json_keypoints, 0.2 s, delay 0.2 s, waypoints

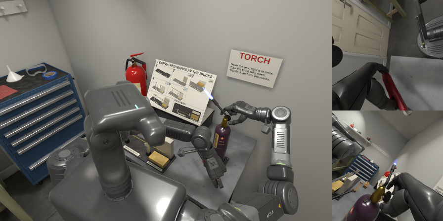R 572 -151 286, 9 62 -78, 13 77 63, 26, tips 15 18 124, 15 75 125, 7 43 74, -10 40 66, -22 40 59. L 376 -165 109, 44 -7 -89, 69 67 29, 87, tips 15 4 124, 24 -98 126, 7 -98 125, -10 -42 58, -22 -41 52. Base. Camera -171 -218 867, 71 37 -61, 44 -90 -2
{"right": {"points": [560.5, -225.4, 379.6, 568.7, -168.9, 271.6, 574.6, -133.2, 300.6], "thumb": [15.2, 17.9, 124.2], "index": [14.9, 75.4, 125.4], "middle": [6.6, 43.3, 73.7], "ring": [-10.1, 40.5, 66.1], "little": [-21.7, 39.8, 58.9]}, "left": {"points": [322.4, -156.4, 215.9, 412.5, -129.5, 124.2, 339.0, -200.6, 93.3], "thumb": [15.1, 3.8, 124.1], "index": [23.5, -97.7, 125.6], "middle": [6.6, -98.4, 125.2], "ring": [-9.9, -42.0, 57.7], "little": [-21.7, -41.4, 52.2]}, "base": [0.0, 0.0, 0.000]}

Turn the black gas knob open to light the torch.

{"right": {"points": [577.7, -169.0, 405.5, 568.3, -171.5, 283.7, 575.9, -126.6, 290.9], "thumb": [14.5, 18.4, 124.2], "index": [15.0, 75.6, 125.8], "middle": [6.6, 43.4, 73.8], "ring": [-10.2, 40.6, 65.4], "little": [-21.4, 40.0, 58.7]}, "left": {"points": [347.1, -175.7, 203.0, 396.3, -140.2, 89.9, 348.1, -216.9, 81.5], "thumb": [14.9, -4.3, 125.1], "index": [22.5, -94.1, 125.9], "middle": [6.9, -93.4, 125.5], "ring": [-9.9, -42.1, 58.7], "little": [-20.8, -40.4, 53.2]}, "base": [0.2, -0.6, 0.000]}
